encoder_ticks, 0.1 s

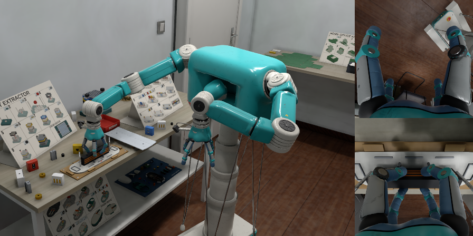R joints 59 32 -49 51 63 -85 -126, 586 -290 49, 0 1 -100, -85 52 0, 38, tips 0 -25 123, 25 0 123, 0 26 123, -25 0 123. L joints 61 51 -46 108 -99 106 -27, 439 224 217, 0 0 -100, 0 -100 0, 126, tips 0 73 123, 73 0 123, 0 -73 123, -73 0 123. Torso joints 494. Base. Camera 1304 1055 912, -61 -68 -41, -75 66 4
2720,2417,1493,2624,2768,1084,618,38,0,-25,123,25,0,123,0,26,123,-25,0,123,2745,2623,1526,3274,920,3254,1746,126,0,73,123,73,0,123,0,-73,123,-73,0,123,494,0,0,2048

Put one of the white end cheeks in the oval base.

2728,2433,1500,2653,2774,1060,631,39,0,-27,123,26,0,123,0,26,123,-26,0,123,2745,2623,1526,3274,920,3254,1746,126,0,73,123,73,0,123,0,-73,123,-73,0,123,494,0,0,2048
